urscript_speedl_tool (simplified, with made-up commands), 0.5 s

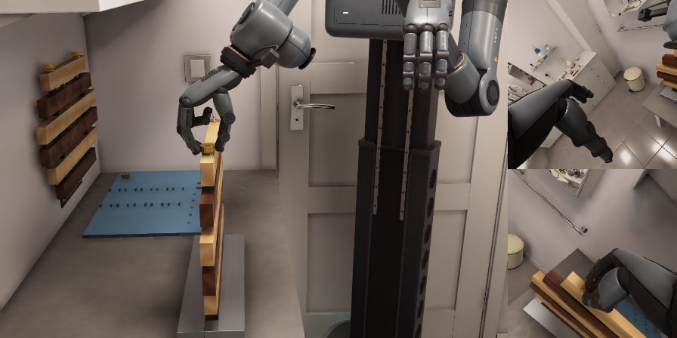R -86 275 920, 0 100 0, -99 0 -15, 21, tips 17 25 123, 25 66 125, 6 59 125, -13 40 67. L 263 163 918, 0 100 0, 23 0 97, 96, tips 17 13 122, 29 -106 123, 6 -107 125, -18 -107 121. Camera 627, -1 33 94, 100 2 0

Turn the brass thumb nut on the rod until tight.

right: speedl(in_tool([0.000, -0.001, 0.002, 0.01, 0.00, 0.50]), a=5)
right: rq_move(252)
right: set_thumb([0.003, 0.032, -0.009])
right: set_index([-0.002, -0.017, -0.005])
right: set_middle([0.000, -0.012, -0.008])
right: set_ring([0.000, 0.000, -0.012])
left: speedl(in_tool([0.000, 0.000, 0.000, 0.00, 0.00, 0.00]), a=5)
left: rq_move(0)
left: set_thumb([0.000, 0.000, 0.000])
left: set_index([0.000, 0.000, 0.000])
left: set_middle([0.000, 0.000, 0.000])
left: set_ring([0.000, 0.000, 0.000])
